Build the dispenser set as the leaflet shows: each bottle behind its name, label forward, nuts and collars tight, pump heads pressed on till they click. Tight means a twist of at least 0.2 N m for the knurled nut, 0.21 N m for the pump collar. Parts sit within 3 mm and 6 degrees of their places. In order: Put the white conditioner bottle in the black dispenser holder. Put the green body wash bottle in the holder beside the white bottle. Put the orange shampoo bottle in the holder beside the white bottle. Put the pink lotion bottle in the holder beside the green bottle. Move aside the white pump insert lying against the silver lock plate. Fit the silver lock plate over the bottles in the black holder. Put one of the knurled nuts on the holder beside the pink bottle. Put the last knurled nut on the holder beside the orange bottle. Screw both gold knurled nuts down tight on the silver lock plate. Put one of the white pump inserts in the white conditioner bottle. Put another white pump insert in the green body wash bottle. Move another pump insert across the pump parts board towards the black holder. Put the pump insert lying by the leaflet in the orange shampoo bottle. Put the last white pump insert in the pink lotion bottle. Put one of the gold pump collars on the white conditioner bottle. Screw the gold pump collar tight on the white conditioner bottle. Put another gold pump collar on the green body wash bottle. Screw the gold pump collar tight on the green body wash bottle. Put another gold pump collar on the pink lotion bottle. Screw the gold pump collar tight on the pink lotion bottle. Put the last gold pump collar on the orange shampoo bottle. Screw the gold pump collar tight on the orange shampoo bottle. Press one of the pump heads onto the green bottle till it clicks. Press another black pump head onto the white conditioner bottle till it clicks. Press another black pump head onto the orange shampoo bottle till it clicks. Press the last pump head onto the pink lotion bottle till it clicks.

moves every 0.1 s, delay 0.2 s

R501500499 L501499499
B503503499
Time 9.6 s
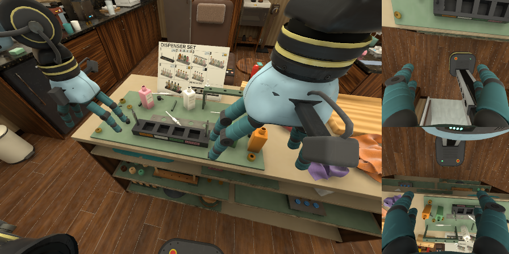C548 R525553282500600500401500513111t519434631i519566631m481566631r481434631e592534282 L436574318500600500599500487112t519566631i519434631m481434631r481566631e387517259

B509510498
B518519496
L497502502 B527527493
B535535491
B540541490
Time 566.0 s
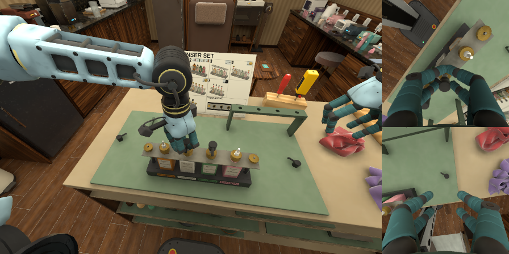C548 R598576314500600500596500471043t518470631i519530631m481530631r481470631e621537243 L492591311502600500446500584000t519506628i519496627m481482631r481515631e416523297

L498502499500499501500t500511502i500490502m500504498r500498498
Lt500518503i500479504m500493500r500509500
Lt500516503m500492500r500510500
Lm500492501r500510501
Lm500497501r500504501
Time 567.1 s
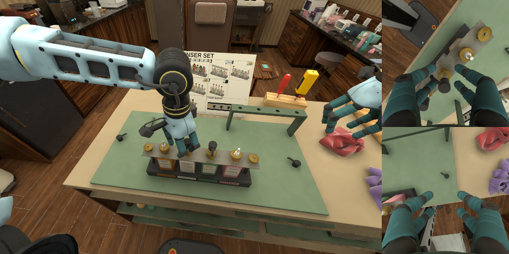C548 R598576314500600500596500471043t518470631i519530631m481530631r481470631e621537243 L491591311501600500444500583035t519525631i519475631m481474631r481526631e417523297

L471476512500473500500
L454487520500471500500
L441501526500473500500
L435512529499476500500
L434521530499478501500e461521481
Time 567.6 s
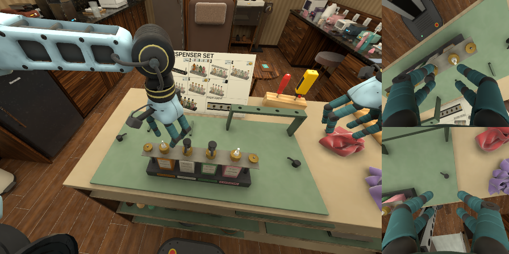C548 R598576314500600500596500471043t518470631i519530631m481530631r481470631e621537243 L476584318502600501417501555040t519528631i519472631m481473631r481528631e406523291

L435526529500479501500
L437531528500480501500
L439535528500481501500
L440539527500481501500
L442542526501482502500e481530490
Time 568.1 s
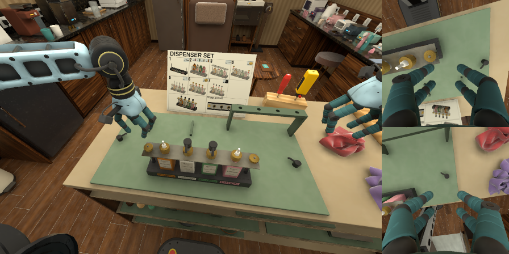C548 R598576314500600500596500471043t518470631i519530631m481530631r481470631e621537243 L452595330502600500405502530041t519528631i519472631m481473631r481528631e391533283

L443545525501482502500e484532492
L446545524501483501500e488529494
L449544523501484501500
L456538519501486501500
L464530515501489501500
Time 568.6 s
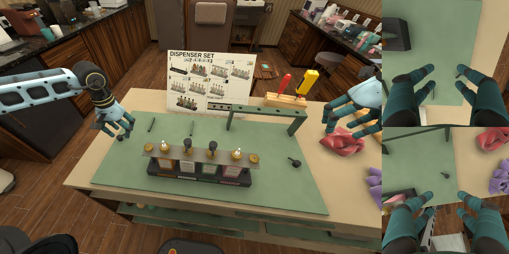C548 R598576314500600500596500471043t518470631i519530631m481530631r481470631e622537243 L429613341501600500400501505041t519528631i519472631m481473631r481528631e384545279

L476520510501492501500
L487511505
hold
hold
hold
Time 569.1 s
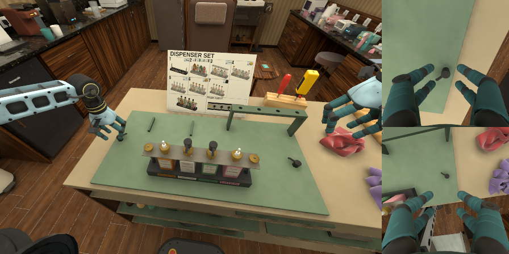C548 R598576314500600500596500471043t518470631i519530631m481530631r481470631e622537243 L419622345501600500400501494041t519528631i519472631m481473631r481528631e384548279

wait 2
L500511498
L500523498499500500500e502511505
L500529498e503511506
L500526498
L500517498
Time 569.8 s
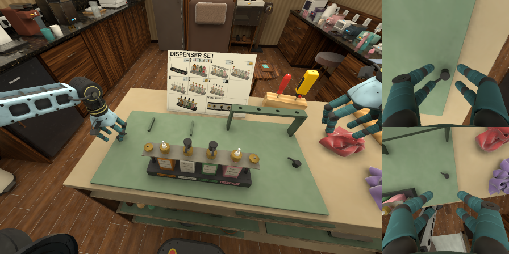C548 R598576314500600500596500471043t518470631i519530631m481530631r481470631e622537243 L419626345500600500400500494041t519528631i519472631m481473631r481528631e384551280

hold
hold
hold
hold
L500499500500499500500t500495500i500505500m500506500r500495500
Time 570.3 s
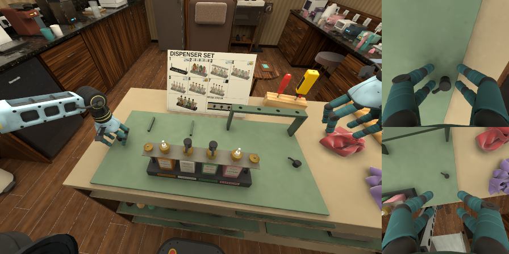C548 R598575314500600500596500471043t518470631i519530631m481530631r481470631e622537243 L419632345500600500400500494041t519528631i519472631m481473631r481528631e385552281

hold
Lt500495500i500505500m500506500r500495500
Lt500495500i500505500m500506500r500495500
Lt500495500i500505500m500506500r500495500
Lt500495500i500505500m500506500r500495500
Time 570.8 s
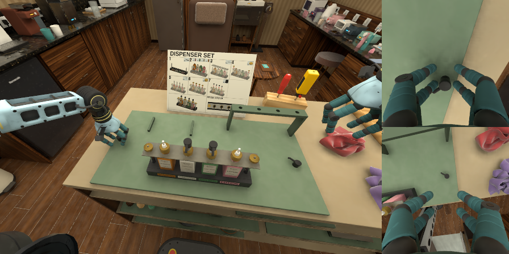C548 R598576314500600500596500471043t518470631i519530631m481530631r481470631e622537243 L419632345500600499400500493029t519522631i519477631m481479631r481522631e385552281

Lt500495500i500505500m500506500r500495500
Lt500495500i500505500m500501499r500500499
Lt500495500i500505500r500500499
Lt500495500i500505500
Lt500496500i500505500
